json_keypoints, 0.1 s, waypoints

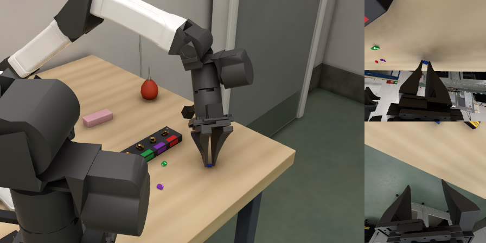R 397 -295 972, -3 2 -100, -5 100 2, 75. L 577 129 863, 20 -56 -80, 94 33 0, 14. Camera 604 -558 1400, -11 84 -54, 99 14 2
{"right": {"points": [400.5, -296.9, 1092.0, 399.3, -342.3, 971.2, 395.0, -247.4, 972.9]}, "left": {"points": [553.6, 196.3, 960.0, 593.3, 134.6, 863.5, 561.0, 123.3, 863.5]}}

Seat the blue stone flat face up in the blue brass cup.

{"right": {"points": [400.4, -297.1, 1091.8, 399.1, -342.5, 971.0, 394.8, -247.6, 972.7]}, "left": {"points": [549.5, 197.4, 960.7, 587.0, 135.1, 863.8, 555.6, 124.1, 864.4]}}
